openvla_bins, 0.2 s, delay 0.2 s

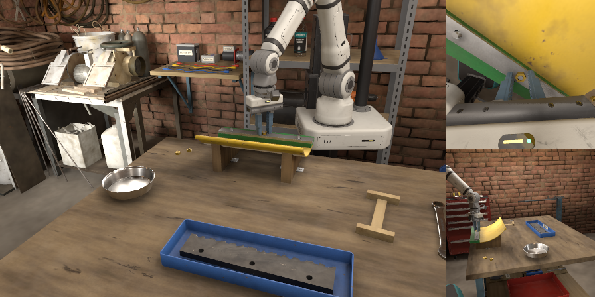R 136 -60 1128, 4 90 43, -94 18 -28, 25. Base. Camera 529, -4 -90 -43

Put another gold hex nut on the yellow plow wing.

112 112 124 118 117 138 59 128 128 128
